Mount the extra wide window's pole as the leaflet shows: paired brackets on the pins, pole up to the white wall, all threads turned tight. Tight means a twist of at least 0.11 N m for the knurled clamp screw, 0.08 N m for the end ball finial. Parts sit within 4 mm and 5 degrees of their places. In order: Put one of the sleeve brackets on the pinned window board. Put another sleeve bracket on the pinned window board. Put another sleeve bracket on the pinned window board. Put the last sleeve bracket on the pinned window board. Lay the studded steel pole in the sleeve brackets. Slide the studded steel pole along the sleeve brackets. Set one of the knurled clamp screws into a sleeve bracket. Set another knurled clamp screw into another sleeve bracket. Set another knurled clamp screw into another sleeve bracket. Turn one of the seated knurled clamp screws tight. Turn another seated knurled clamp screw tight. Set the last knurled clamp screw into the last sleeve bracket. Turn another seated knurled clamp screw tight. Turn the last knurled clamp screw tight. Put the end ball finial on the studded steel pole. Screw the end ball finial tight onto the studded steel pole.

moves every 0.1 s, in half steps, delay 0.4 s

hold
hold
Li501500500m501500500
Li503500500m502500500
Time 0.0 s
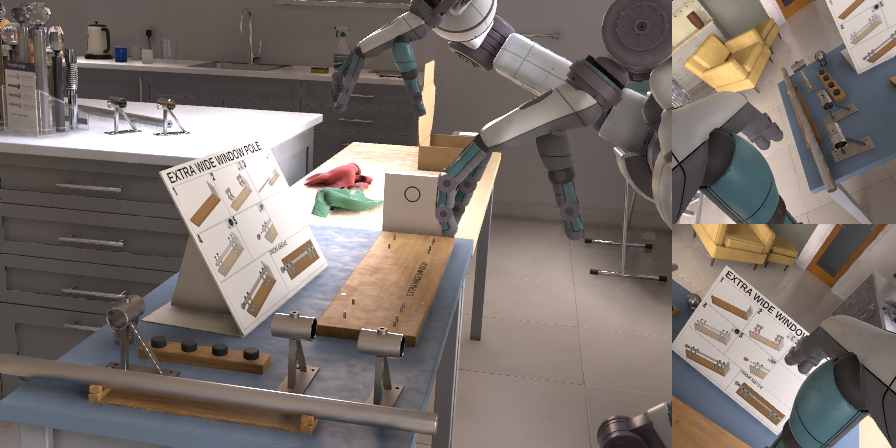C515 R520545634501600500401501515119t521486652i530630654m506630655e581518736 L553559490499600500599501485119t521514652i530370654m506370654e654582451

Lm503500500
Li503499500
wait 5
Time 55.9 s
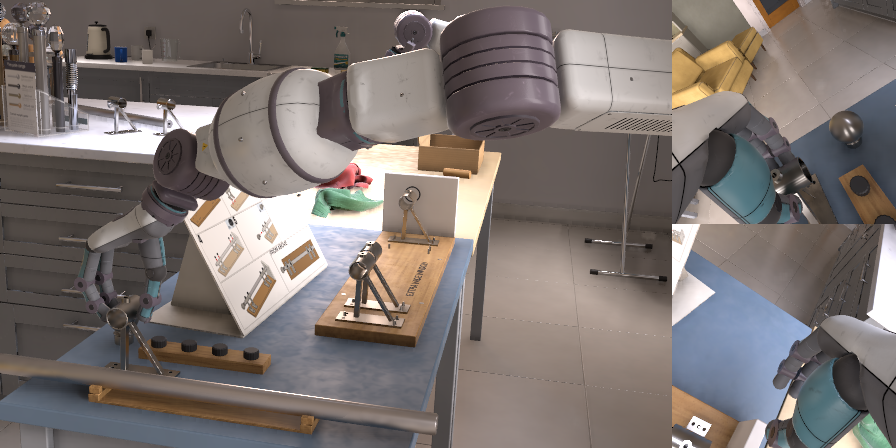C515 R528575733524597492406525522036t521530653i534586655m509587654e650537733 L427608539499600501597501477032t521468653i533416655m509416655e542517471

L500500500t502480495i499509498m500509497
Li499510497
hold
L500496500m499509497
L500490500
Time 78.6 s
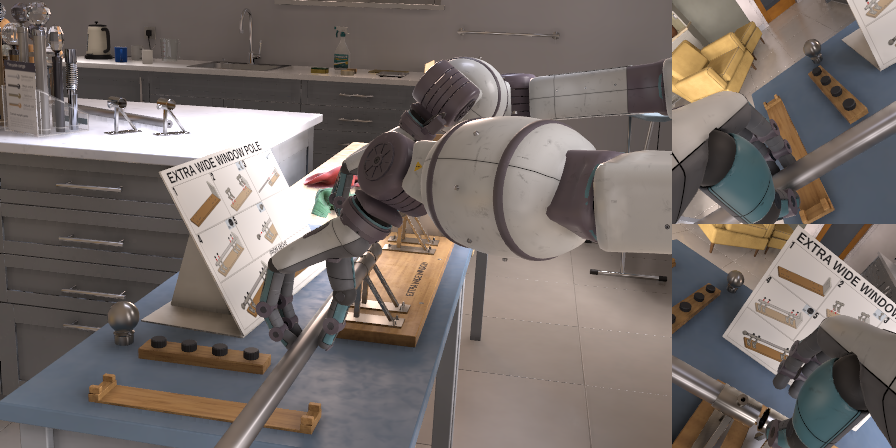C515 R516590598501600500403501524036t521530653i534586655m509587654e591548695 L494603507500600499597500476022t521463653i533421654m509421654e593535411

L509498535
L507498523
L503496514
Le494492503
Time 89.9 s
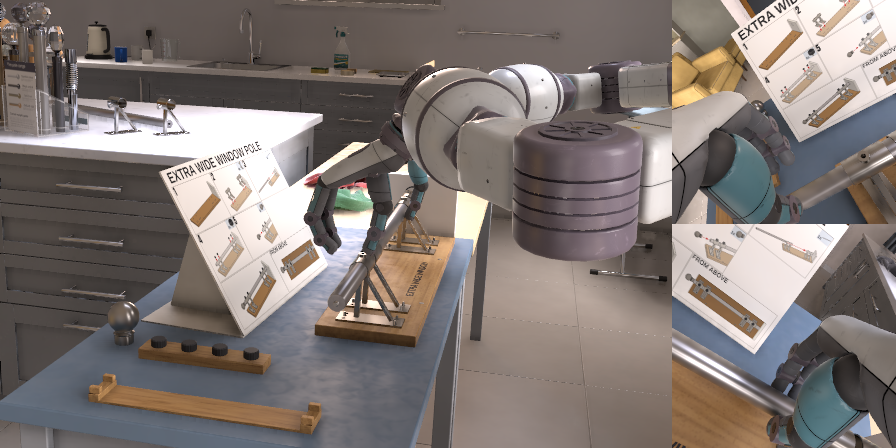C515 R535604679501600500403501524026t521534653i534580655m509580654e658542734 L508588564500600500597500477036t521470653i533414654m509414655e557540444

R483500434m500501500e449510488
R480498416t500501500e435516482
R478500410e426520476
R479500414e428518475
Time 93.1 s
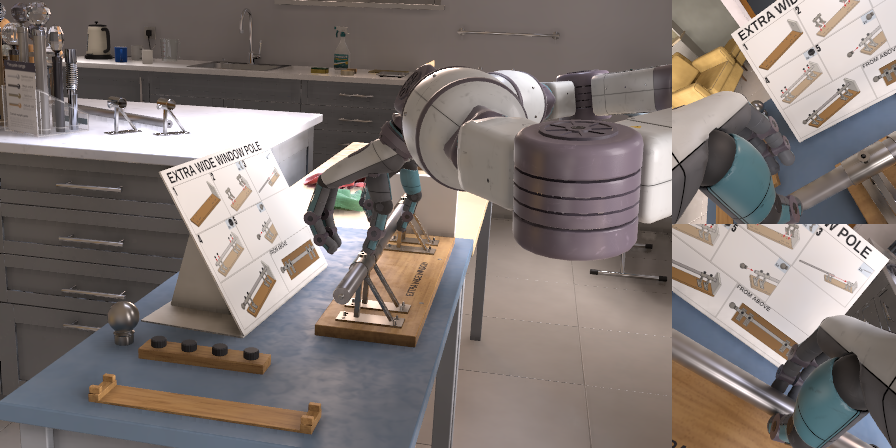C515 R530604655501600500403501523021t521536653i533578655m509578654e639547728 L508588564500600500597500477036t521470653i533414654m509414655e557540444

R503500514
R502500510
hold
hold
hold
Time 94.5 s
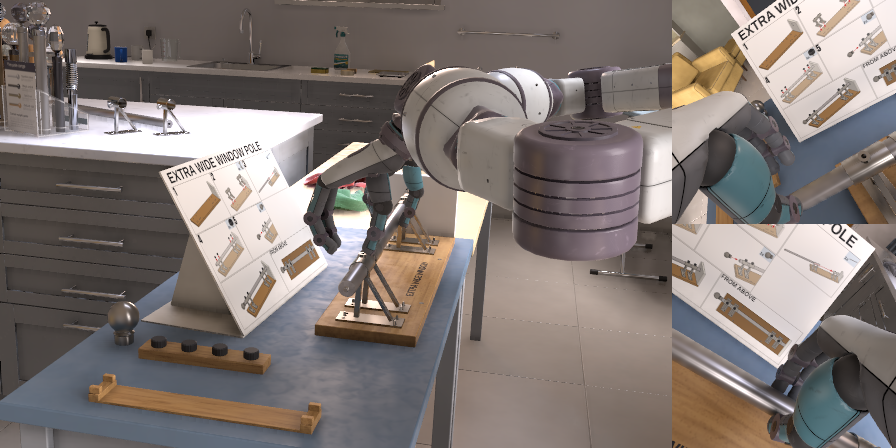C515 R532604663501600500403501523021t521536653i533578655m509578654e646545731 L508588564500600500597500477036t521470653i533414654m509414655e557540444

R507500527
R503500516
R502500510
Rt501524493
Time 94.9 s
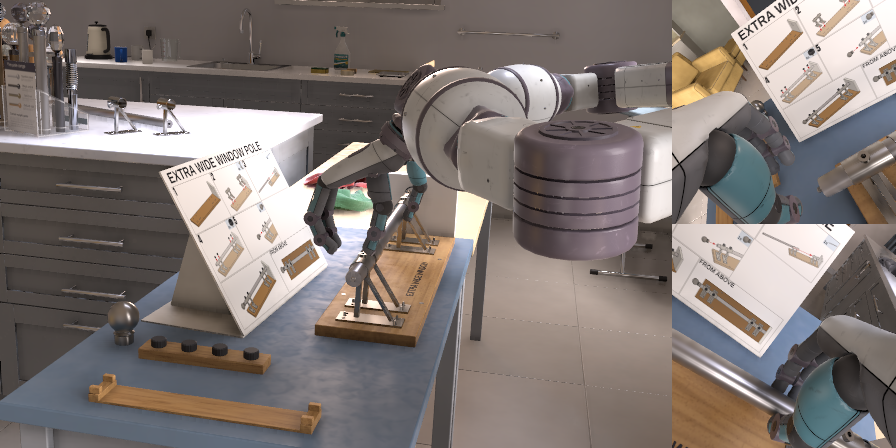C515 R535604676501600500403501523021t521536653i533578655m509578654e656542733 L508588564500600500597500477036t521470653i533414654m509414655e557540444

hold
hold
Rt500512497i499493498m500494498
Rt500500499i500499500m500499500
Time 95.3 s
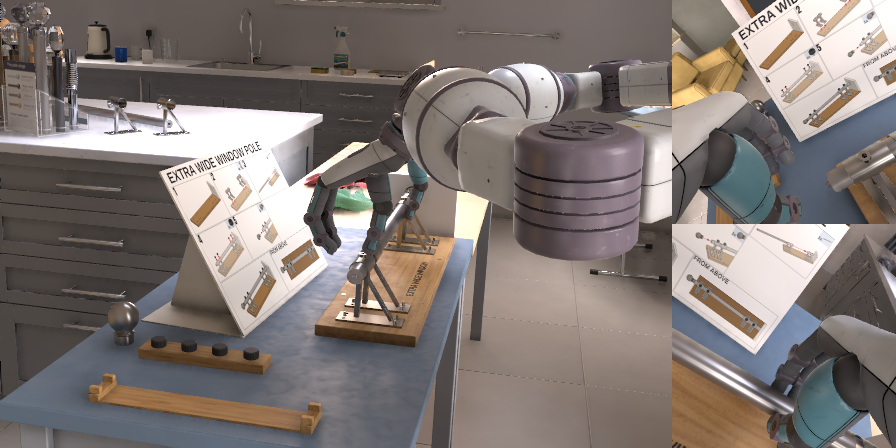C515 R535604679501600500403501523021t522536653i534578655m509578654e658541734 L508588564500600500597500477036t521470653i533414654m509414655e557540444

Rt500499500i500501500m500501500
hold
Rt499500500i500501500m500501500
R500498500t499500500i500501500m500501500
R500480498t499496500i500505500m500505500
R500458498t499495500i500506499m500506499
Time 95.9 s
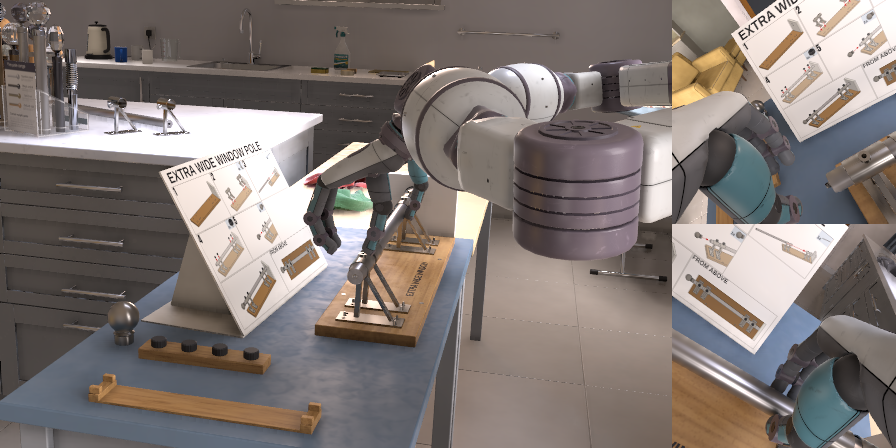C515 R535604679501600500403501523024t523534653i534579655m509579655e659541734 L508588564500600500597500477036t521470653i533414654m509414655e557540444

R500438498t500496500
R500432500t500499500i500502500m500502500
R500446500t500501500
R500470500
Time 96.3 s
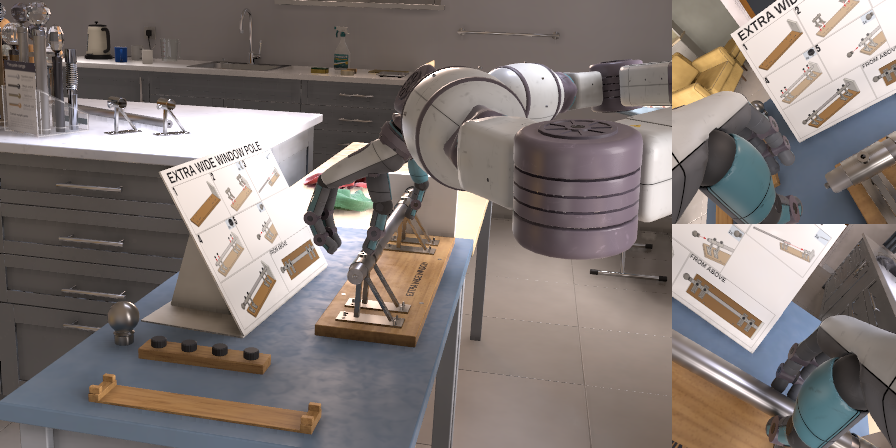C515 R536603680501600500403501524028t522533653i534581655m509581655e659541734 L508588564500600500597500477036t521470653i533414654m509414655e557540445

Rt500501500
hold
hold
hold
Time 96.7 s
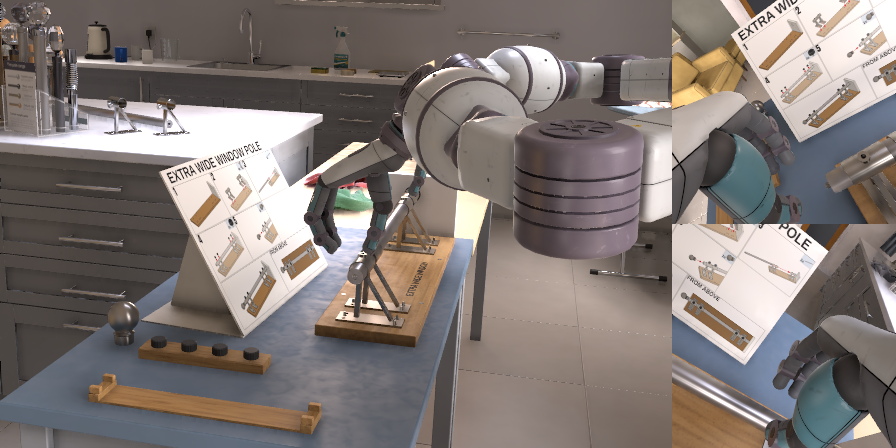C515 R536591679501600500403501524036t521529653i534586655m509586654e659538734 L508588564500600500597500477036t521470653i533414654m509414655e557540444

B501501499
B505505489
B514513472
B523521454
L494504499500500500500 B529525445
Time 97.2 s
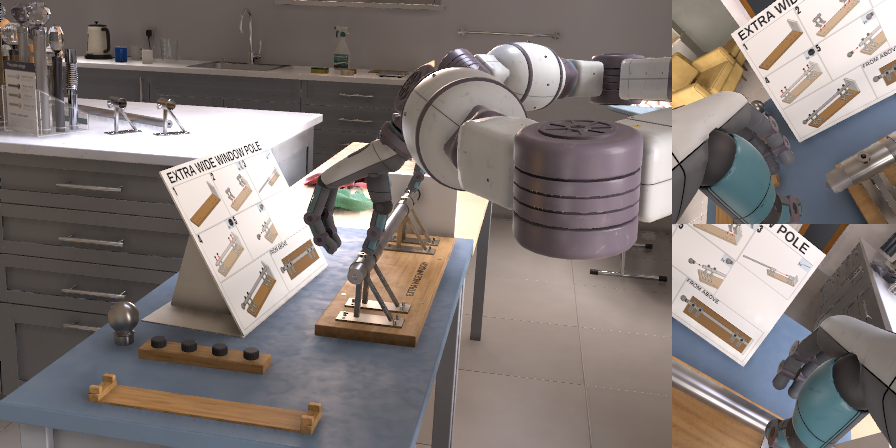C515 R536589679501600500403501524035t522530653i534586655m509586655e659538734 L508588564500600500597500477036t521470653i533414654m509414655e557540444

L492506500 B529525445
B523521455
B513513473
hold
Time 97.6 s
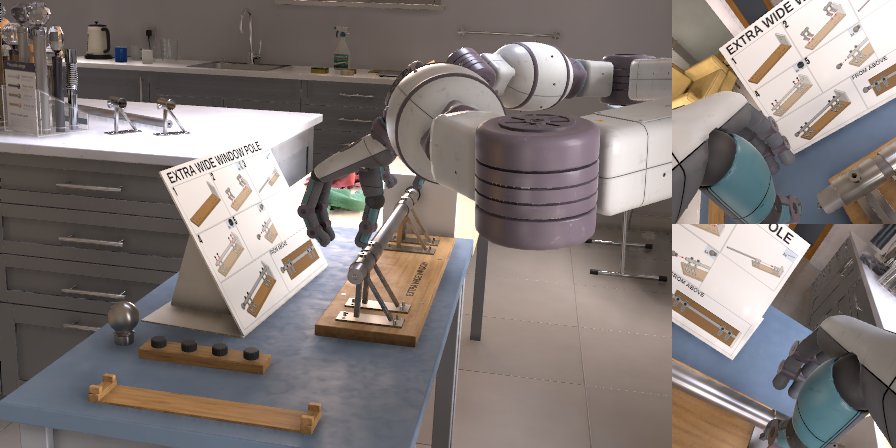C515 R539589686501600500405501530035t522530653i534586655m509586655e665538733 L503587574500600500596501470036t521470653i533414654m509414655e544540450

hold
hold
hold
hold
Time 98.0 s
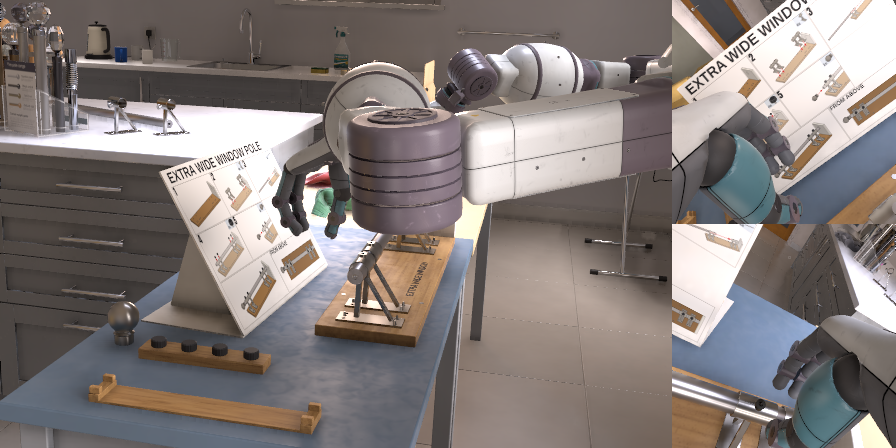C515 R543590698501600500409501542035t522530653i534586655m509586655e676538728 L493588591500600500591500458036t521470653i533414654m509414655e519540464

hold
hold
R502498500
hold
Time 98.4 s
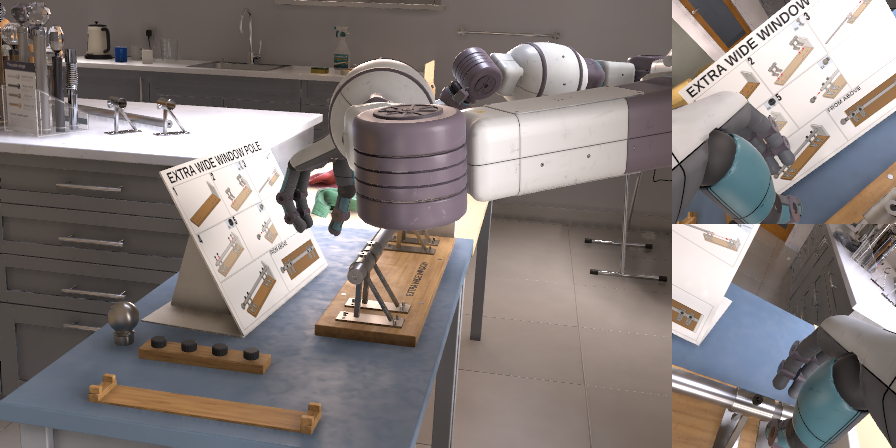C515 R545589698501600500409501542035t522530653i534586655m509586655e676538728 L495587591500600500591501458036t521470653i533414654m509414655e519540463

hold
R498490509t500499500i500501500 L492504491500506500500t500498500i500501500m500502500
R498476519 L484506481500516500500i500499500m500501500
R497460537 L468512461500530502500t501492499i500503500m500504499
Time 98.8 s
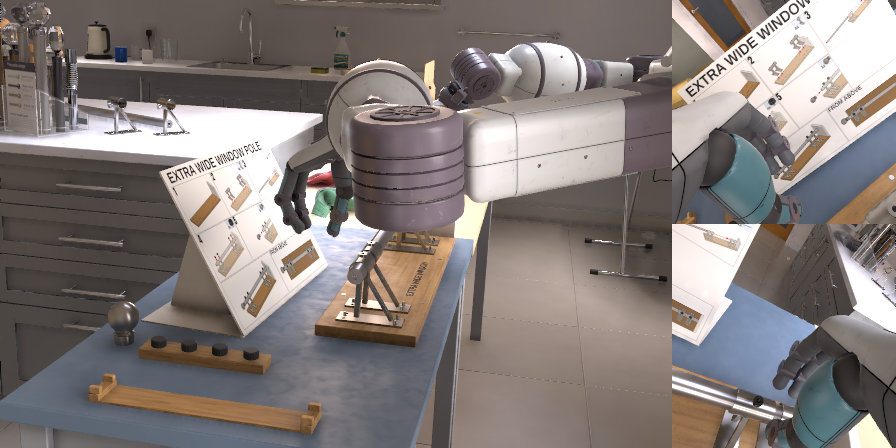C515 R544589698501600500409501542035t522530653i534586655m509586655e676538728 L494588591500600500591500458036t521470653i533414654m509414655e519540463

R499452555 L457520447502544502500t500499500i500501500m500501500
R496450574 L447528435502552502500t500498500m500501500
R493458587 L442534432504558501500t500492498i500504499m500504499e548490421
R493472591 L442536434504558501500t500501500i500501500m500501500e540480435
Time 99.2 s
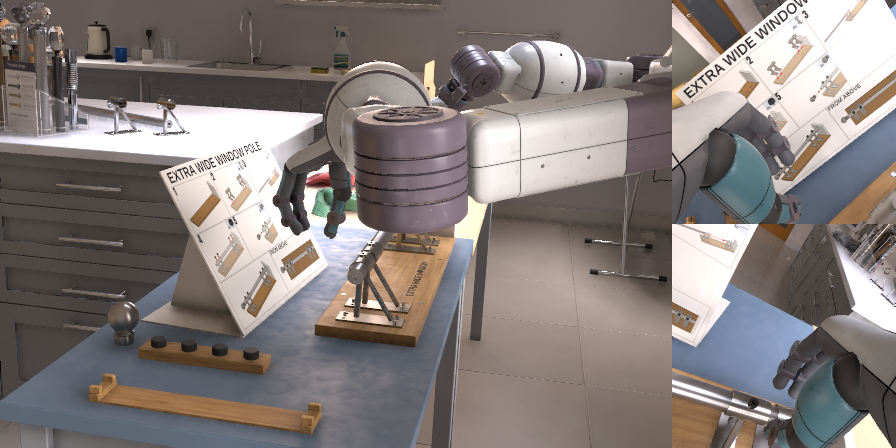C515 R544587700501600500409501542036t521530653i534586655m509586655e676537728 L493588589500600500589500454034t521469653i533415654m509415655e520540461

R495482587 L443536436504556501500e530486455
R495490578 L447536439504552499500i500499501e521498471
R494492575 L450538443504550499500
R494494564 L450542445504550501500
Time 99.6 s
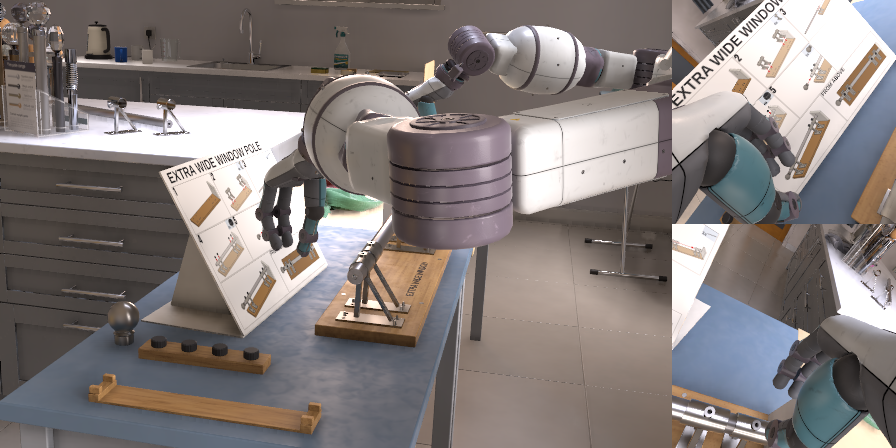C515 R543578714501600500409501542036t521529653i534586655m509586655e678534728 L483593577498600501567502426028t521465653i534416654m509417654e529539445

R495498548 L451548446504552501500e500538508
R496500531 L453552448502554500500e496556519
R497500517 L457558449502554500500
L461560455502552500500
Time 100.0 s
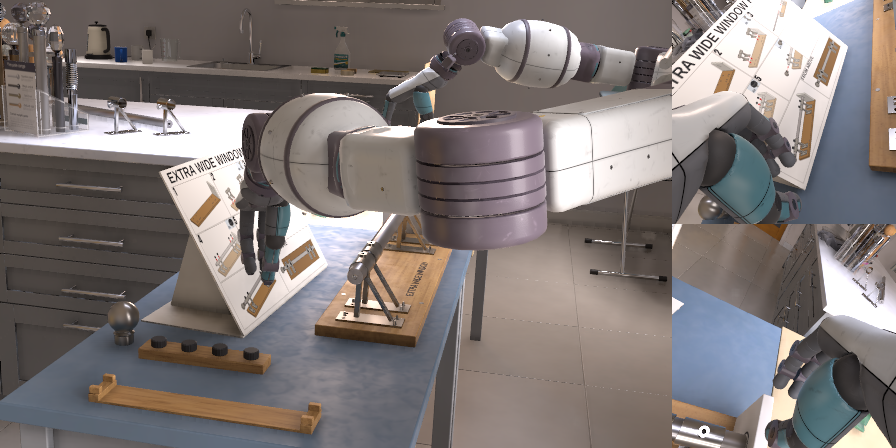C515 R542575730501600499409501542036t521529653i534586655m509586655e678533728 L472601565498600504535504406029t521467653i534417655m509418654e534538439

L471548469500540500500
R502500502 L484534483500528500500
R502500502 L495516493
L500506498
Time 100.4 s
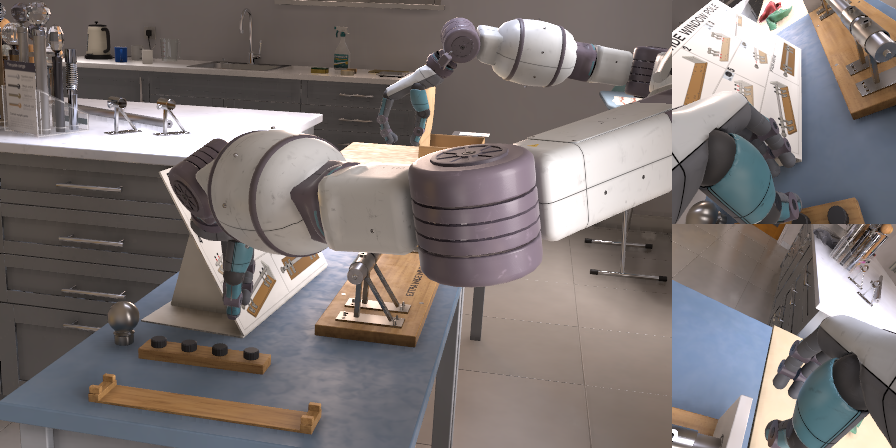C515 R541574738501600499409501542036t521529653i534586655m509586655e678533728 L463611554500600507498507400029t521467653i534417655m509418654e533547442

hold
hold
L500512498
L498522498498502500500
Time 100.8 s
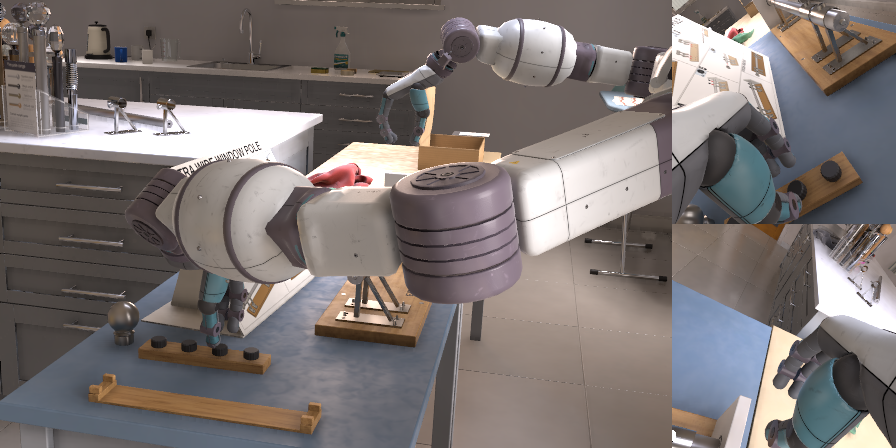C515 R541574738501600500409501542036t521529653i534586655m509586655e678533728 L459619549501600508477508403029t521467653i534417655m509418654e530552447

L500530498
L500526500t500498500i500503500m500501500
L500518500t500495500i500506500m500505500
Lt500495500i500506500
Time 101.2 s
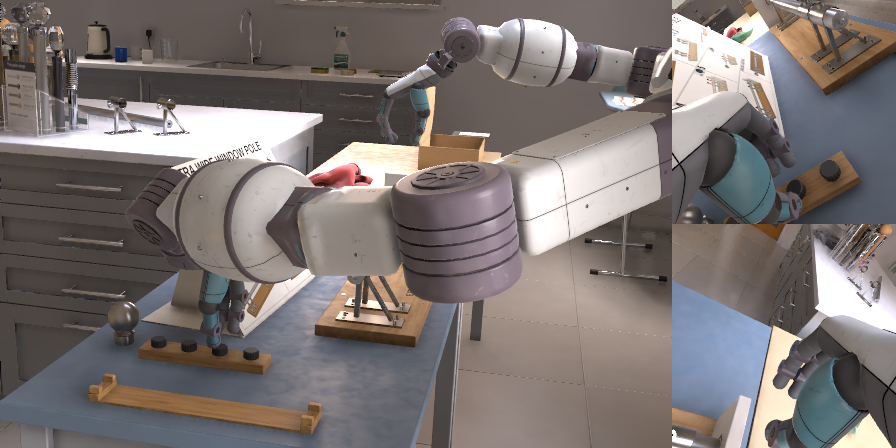C515 R541574738501600500409501542036t521529653i534586655m509586655e678533728 L459619549501600507477507403029t521467653i534417655m509418654e530552447

Lt500495500i500506500m500505500
Lt500496500i500500499m500505500
Lt500499500m500505500
Li500501500m500501500
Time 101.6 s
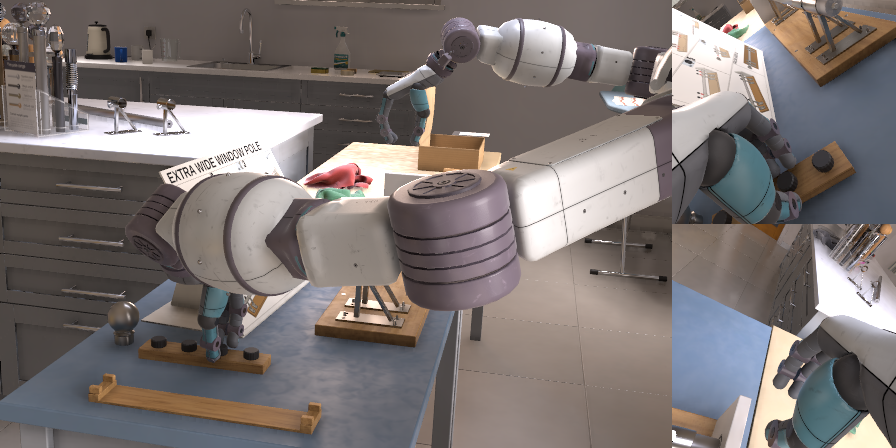C515 R541574738501600500409501542036t521529653i534586655m509586655e678533728 L459625549501600507476507403026t521465653i534420655m509419654e530554449

Lt500496499i500504500m500501499
Lt500494499i500505500
Lt500496499
Lt500496499m500502499
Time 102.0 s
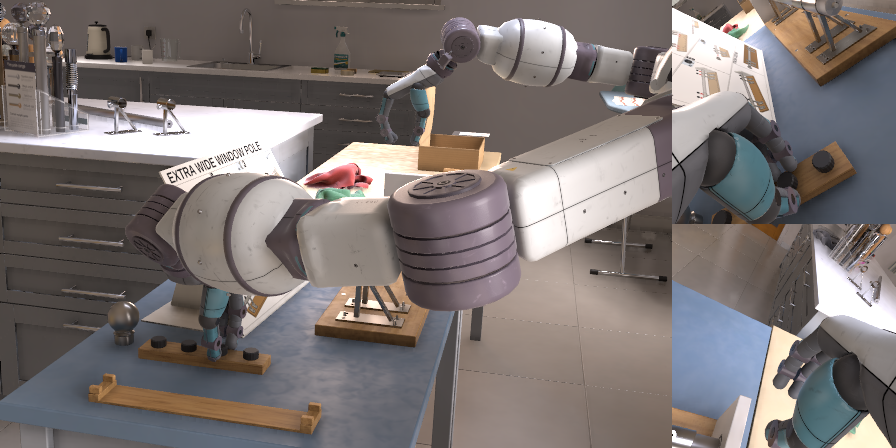C515 R541574738501600500409501542036t521529653i534586655m509586655e678533728 L459624549501600507476507403018t521462654i534422654m509424655e530554449

L500496500t500495499
L500492500i499503499
L500484500t501495499
L500478500
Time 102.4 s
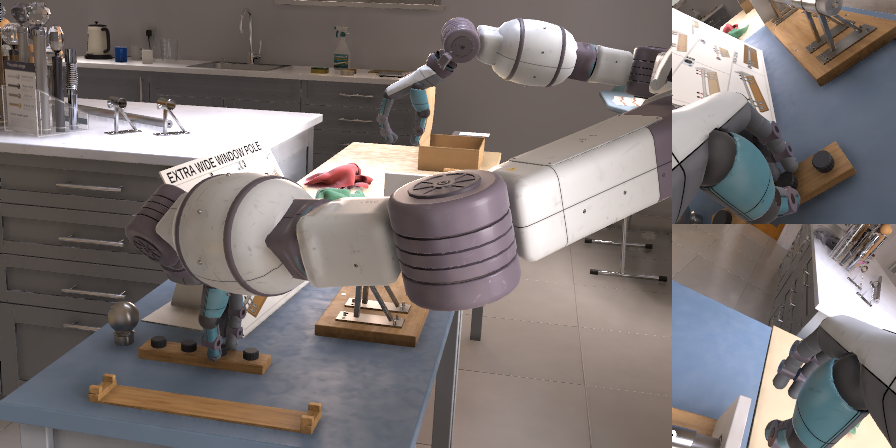C515 R541574738501600500409501542036t521529653i534586655m509586655e678533728 L459624549501600507476507403017t521461653i534425655m509424654e530554449

L500472500
L500474500e501486494
L500484500e499486496
hold
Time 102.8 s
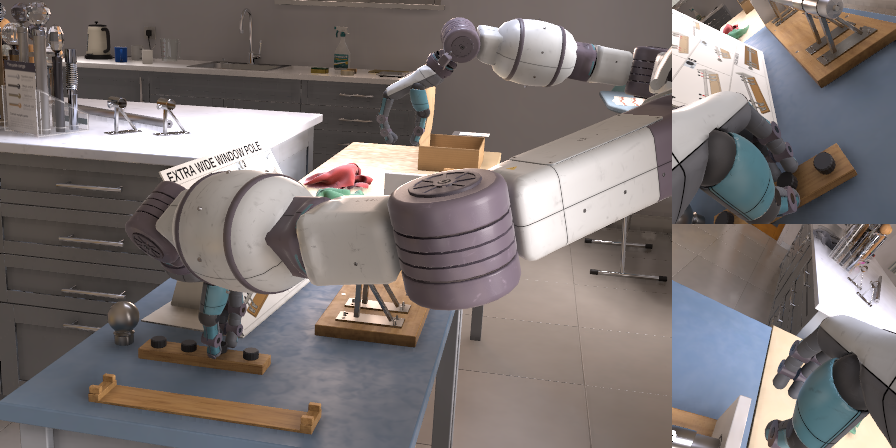C515 R541574738501600500409501542036t521529653i534586655m509586655e678533728 L459623549501600507476507403016t521461653i534425655m509424654e530554448

hold
hold
L504488509
L510476520
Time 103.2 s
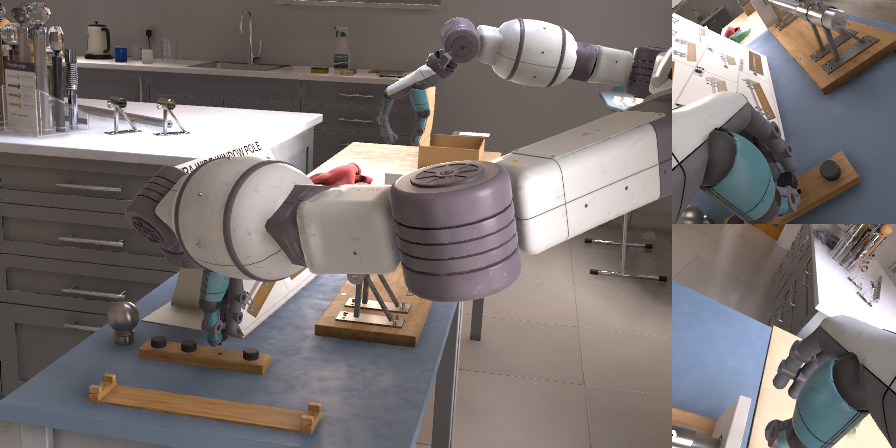C515 R541574738501600500409501542036t521529653i534586655m509586655e678533728 L459618549501600507477507403016t521461653i534425655m509424654e530551448

L522456539
L531444555
L538438570
L544444577e483484520
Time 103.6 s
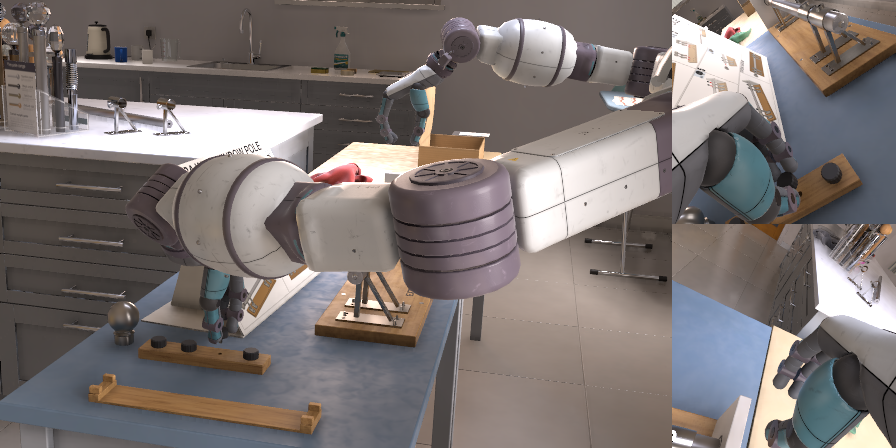C515 R541574738501600500409501542036t521529653i534586655m509586655e678533728 L459617550501600507476507403016t521461653i534425655m509424654e530551448

L547450585e481484526
L550454590e478490535
L553458594e477492539
L553462596502500500500e476492543
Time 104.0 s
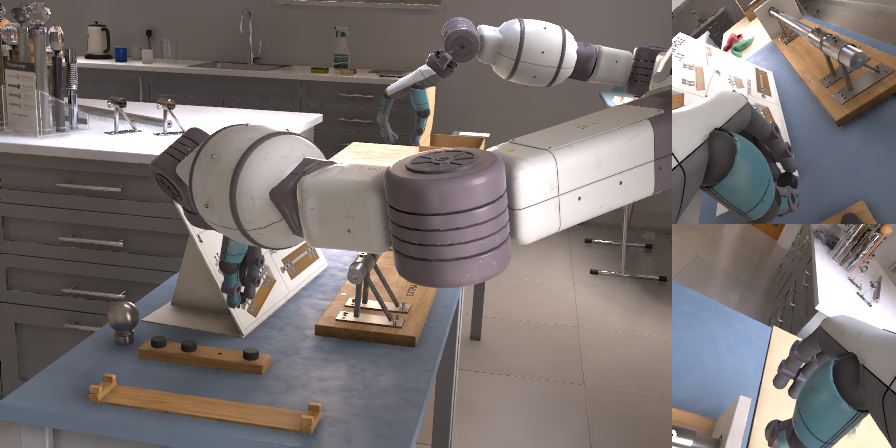C515 R541574738501600500409501542036t521529653i534586655m509586655e678533728 L466606562501600506477506403016t521461653i534425655m509424654e528549449

L553466596e475494548
L554468597e474494554
L553474596e475498558
L551476592e477494558
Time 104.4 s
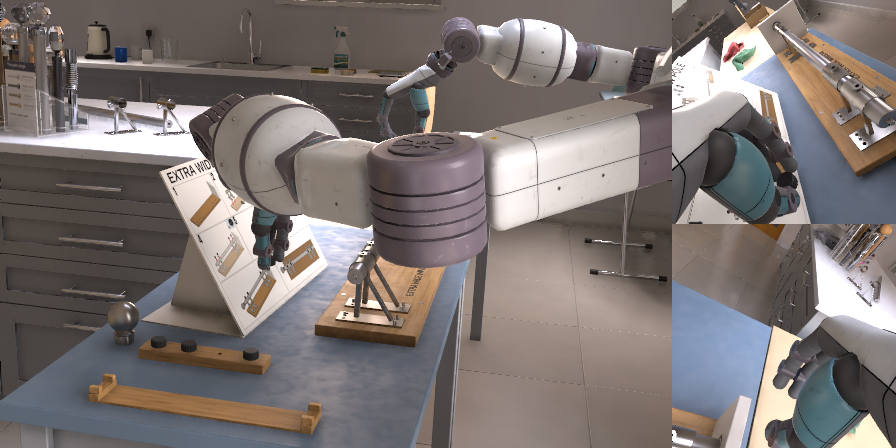C515 R541574738501600500409501542036t521529653i534586655m509586655e678533728 L476597580501600506477506403016t521461653i534425655m509424654e524546456

L553478594e476494564
L556478599e477494568
L559478603502500500500e477494578
L559482605e479492582
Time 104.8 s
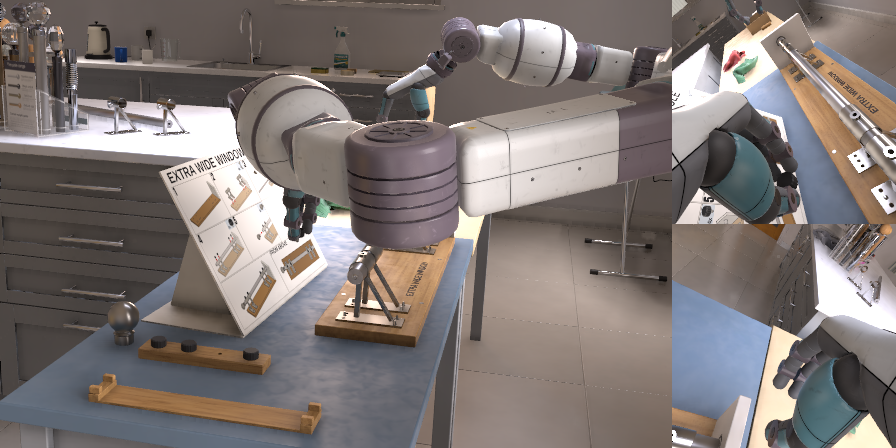C515 R541574738501600500409501542036t521529653i534586655m509586655e678534728 L487590600501600507477507403016t521461653i534425655m509424654e518545467

L559484603e482494585
L557484603e484494587
L556488599t501494498e488496584
L555490595t501493498m500503499e491492587
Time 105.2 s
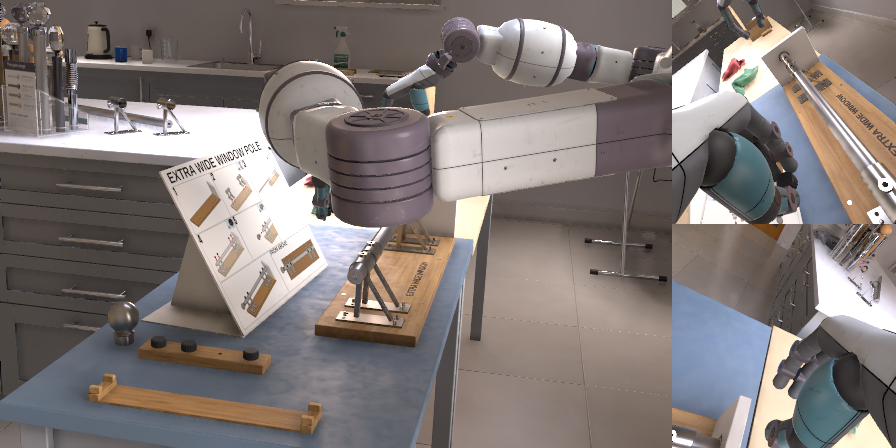C515 R541574738501600500409501542036t521529653i534586655m509586655e678534728 L498586621502600507477507403016t521461653i534425655m509424654e513543482

L553490596502500500500i500504499e495492589
L556492599e498494594
L559496603e503496597
L557500603i499504499e507496598
